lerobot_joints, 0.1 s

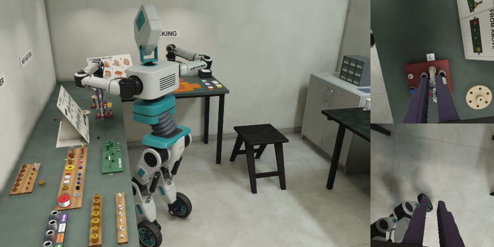R joints 88 109 -71 117 -77 107 -125, 243 -497 182, -6 6 -100, -70 -71 0, 19. L joints 92 11 -86 77 -89 95 20, 500 20 131, 0 0 -100, 71 70 0, 14. Torso joints 327. Base. Camera -1164 1577 899, 48 -78 -39, -85 -53 1
{"right_j1.pos": 87.7, "right_j2.pos": 108.8, "right_j3.pos": -71.0, "right_j4.pos": 117.0, "right_j5.pos": -77.4, "right_j6.pos": 107.3, "right_j7.pos": -124.7, "right_grip.pos": 15, "left_j1.pos": 92.0, "left_j2.pos": 11.4, "left_j3.pos": -85.8, "left_j4.pos": 76.8, "left_j5.pos": -89.2, "left_j6.pos": 95.1, "left_j7.pos": 20.3, "left_grip.pos": 11, "t1.pos": 327.4, "forward.pos": 0.0, "left.pos": 0.0, "turn_left.pos": 0.0}

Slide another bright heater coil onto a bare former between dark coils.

{"right_j1.pos": 87.7, "right_j2.pos": 108.8, "right_j3.pos": -71.0, "right_j4.pos": 117.0, "right_j5.pos": -77.4, "right_j6.pos": 107.3, "right_j7.pos": -124.7, "right_grip.pos": 15, "left_j1.pos": 91.6, "left_j2.pos": 11.6, "left_j3.pos": -85.9, "left_j4.pos": 77.2, "left_j5.pos": -89.6, "left_j6.pos": 94.6, "left_j7.pos": 20.3, "left_grip.pos": 9, "t1.pos": 327.4, "forward.pos": 0.0, "left.pos": 0.0, "turn_left.pos": 0.0}
